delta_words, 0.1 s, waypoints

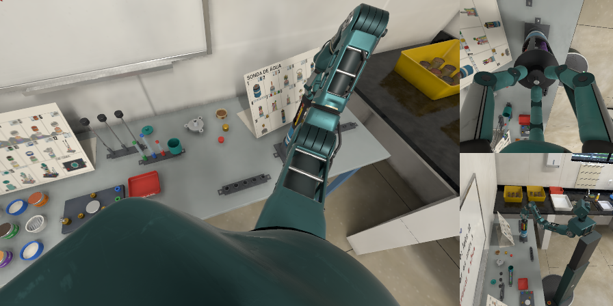R 282 431 507, 0 100 0, -10 0 -99, 30, tips 0 -25 153, 20 11 153, -20 12 153. Base. Head 43 57. Camera 1593, 0 84 54, 100 0 0

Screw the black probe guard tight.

R left 20 up 17 tipaway 0 open 10t500497500i506503500m496502500 B500500500 E497500
